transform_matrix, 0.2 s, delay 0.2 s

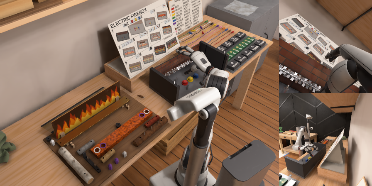R 664 -419 128, 83 13 -55, 54 5 84, 136, tips 21 -16 175, 34 148 177, 9 148 178, -14 57 94, -31 55 85. Base. Camera -401 616 1199, 61 -40 -68, -54 -84 0
matrix: -0.133 0.544 0.828 0.664 0.991 0.049 0.128 -0.419 0.029 0.838 -0.546 0.128; gripper: 0.136; thumb: 0.021 -0.016 0.175; index: 0.034 0.148 0.177; middle: 0.009 0.148 0.178; ring: -0.014 0.057 0.094; little: -0.031 0.055 0.085
base: 0.000 0.000 0.000

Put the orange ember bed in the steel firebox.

matrix: -0.133 0.544 0.828 0.664 0.991 0.049 0.128 -0.418 0.029 0.838 -0.546 0.147; gripper: 0.121; thumb: 0.022 -0.003 0.177; index: 0.034 0.136 0.178; middle: 0.009 0.136 0.178; ring: -0.014 0.058 0.093; little: -0.030 0.055 0.085
